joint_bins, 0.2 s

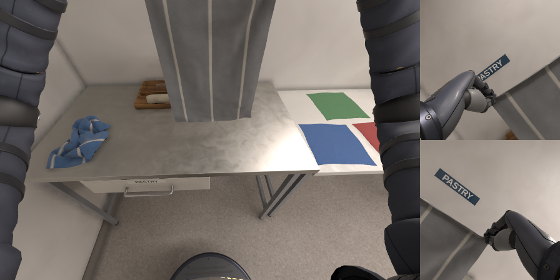R joints 88 33 -39 93 36 -74 31, 680 -196 1413, 70 9 -70, 70 9 71, 0, tips 13 42 124, 21 50 126, 2 47 126, -12 47 122, -27 49 109. L joints 91 26 -43 91 32 -75 37, 684 124 1411, 70 -11 -71, -70 11 -70, 0, tips 13 -39 124, 21 -49 125, 5 -49 126, -12 -47 122, -28 -49 109. Torso joints 729. Base. Head -3 49. Camera 128 -4 1438, 66 -3 -75, -5 -100 0

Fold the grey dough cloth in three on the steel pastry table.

128 128 128 128 128 128 128 0 128 128 128 128 128 128 128 128 128 128 128 128 128 128 128 128 128 128 128 128 128 128 0 128 128 128 128 128 128 128 128 128 128 128 128 128 128 128 128 128 128 128 128 128
